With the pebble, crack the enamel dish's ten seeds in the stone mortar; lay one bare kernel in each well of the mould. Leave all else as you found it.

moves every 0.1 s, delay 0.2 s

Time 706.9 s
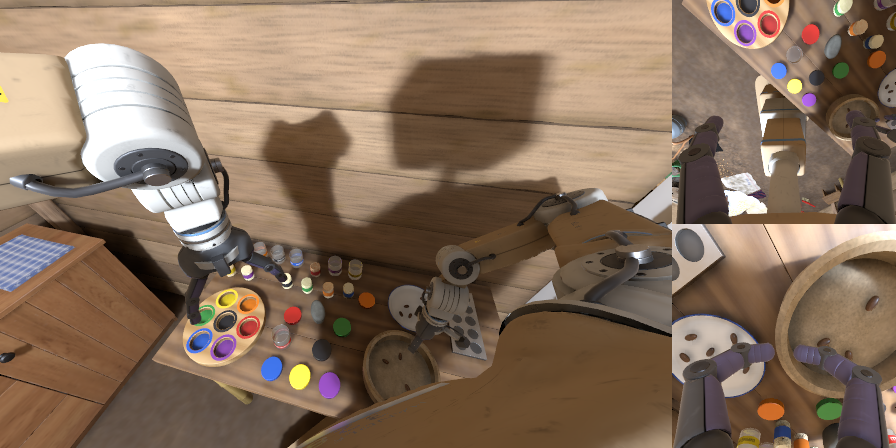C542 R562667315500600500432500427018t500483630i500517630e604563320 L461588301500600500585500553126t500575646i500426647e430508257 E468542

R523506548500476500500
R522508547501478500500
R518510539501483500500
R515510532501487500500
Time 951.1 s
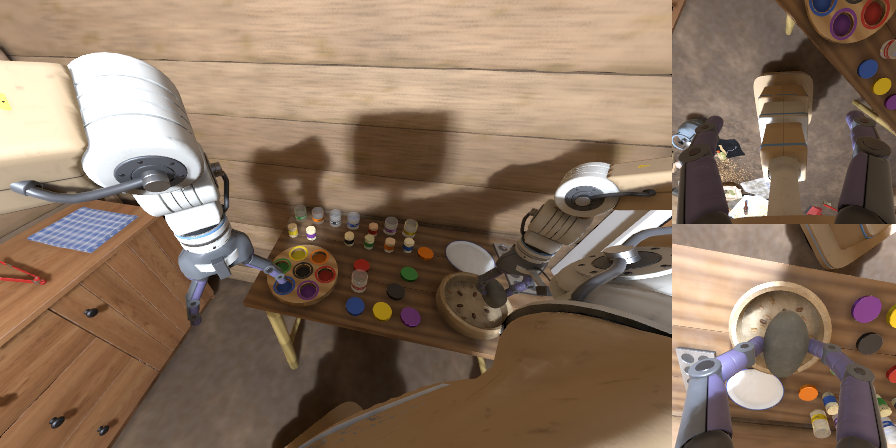C542 R604627326500600500400500510039t500473645i500529646e626521291 L461589300500600500585500553126t500575646i500426647e430508256 E468542

Re496493505
Re493488508
Re492488509
Re492488508
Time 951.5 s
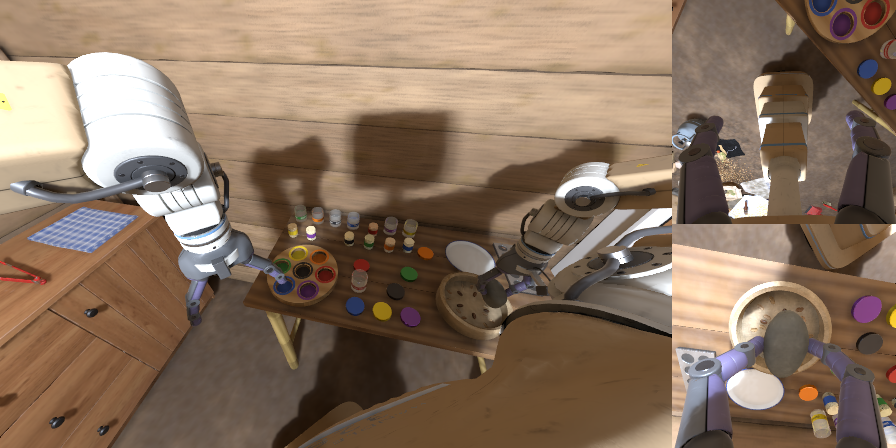C542 R604627326500600500400500510039t500473645i500529646e625520292 L461589300500600500585500553126t500575646i500426647e430508257 E468542

hold
hold
hold
hold
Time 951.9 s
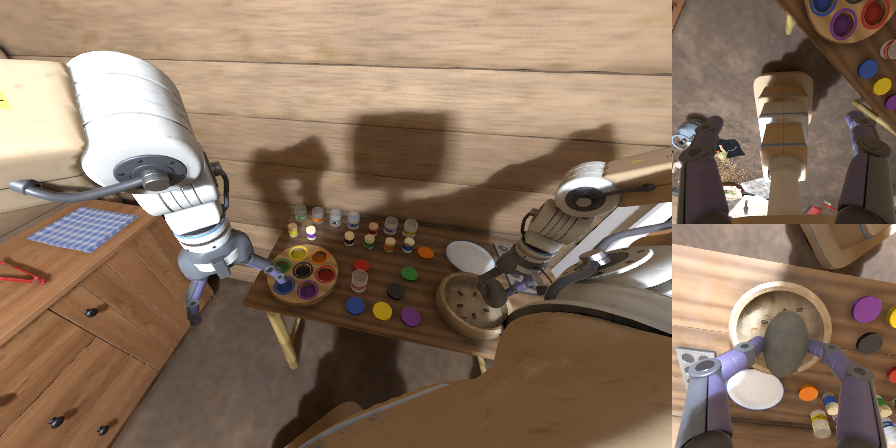C542 R604627326500600500400500510039t500473645i500529646e623515294 L461589300500600500585500553126t500575646i500426647e430508256 E468542

hold
hold
hold
hold
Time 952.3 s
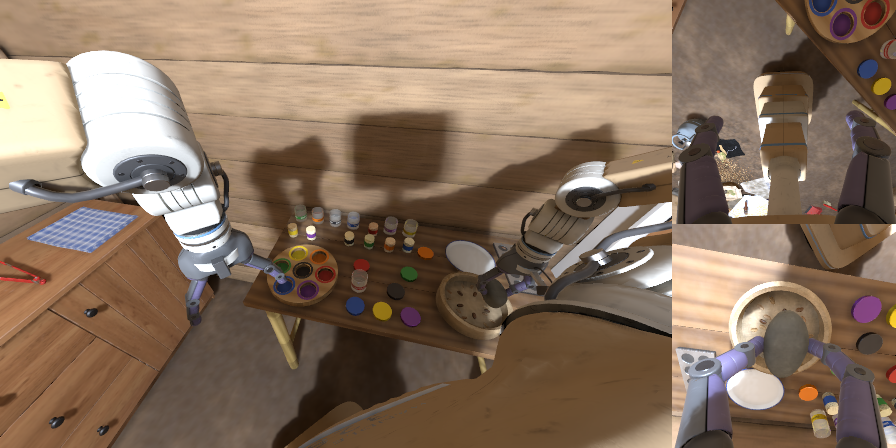C542 R604627326500600500400500510039t500473645i500529646e623515294 L461589300500600500585500553126t500575646i500426647e430508256 E468542

hold
R500562499
R500619499
R501549497500500500500
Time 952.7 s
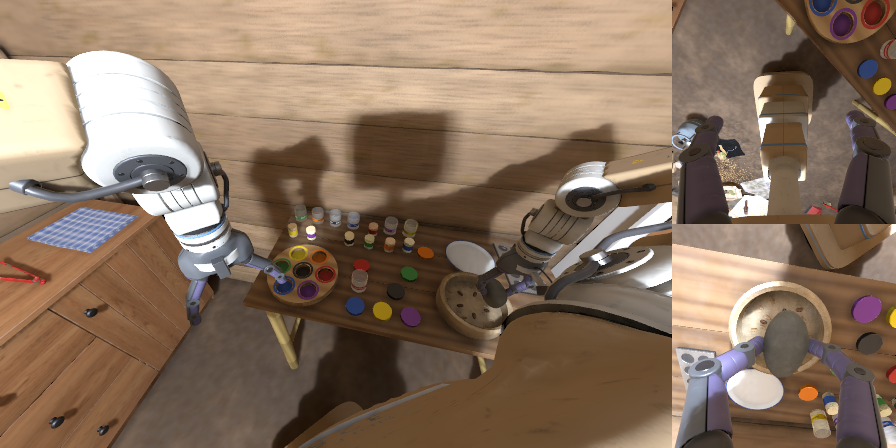C542 R604630327500600501400500510039t500473645i500529646e623515295 L461589301500600500585500553126t500575646i500426647e430508257 E468542

R501427497
R492403502501501499500
R479461512500503499500
R472510527500504500500
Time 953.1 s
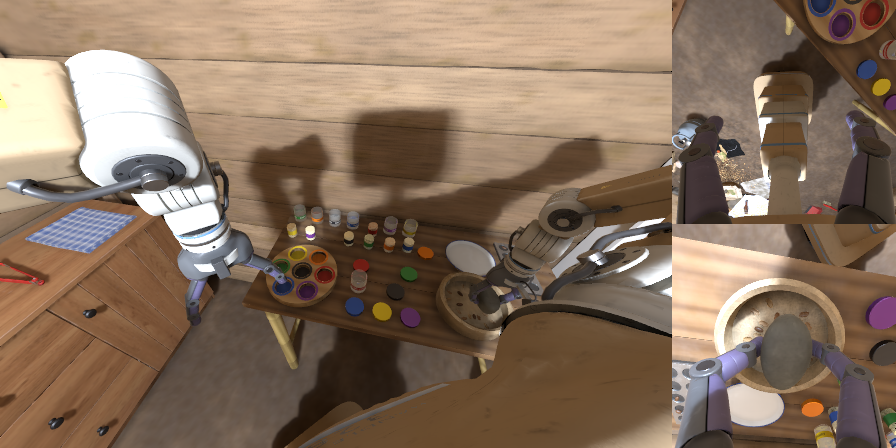C542 R603640326499600500400499510035t500475644i500527645e622524298 L461589300500600500585501553126t500575646i500426647e429508255 E468542

R471526534499505501500
R471525532500505500500
R470523528501504500500
R475515519501503500500
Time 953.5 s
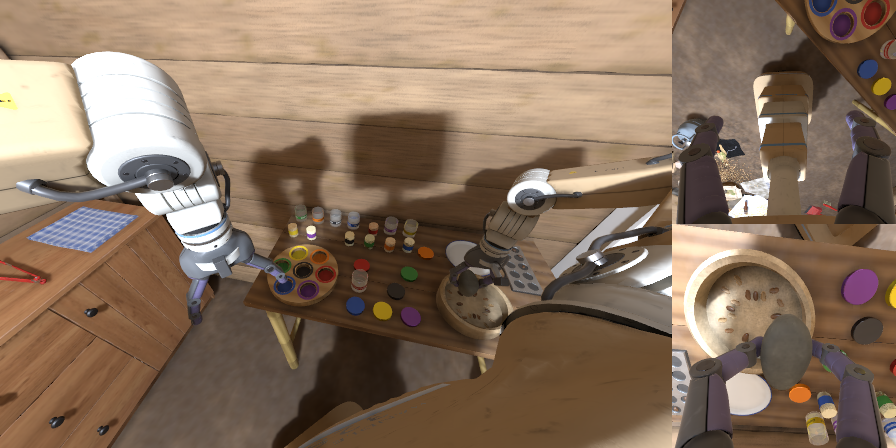C542 R592638339499600499401499516035t500475644i500527645e622531305 L461589301500600500585500553126t500575646i500426647e430508256 E468542

R487506508
R497499501
hold
hold
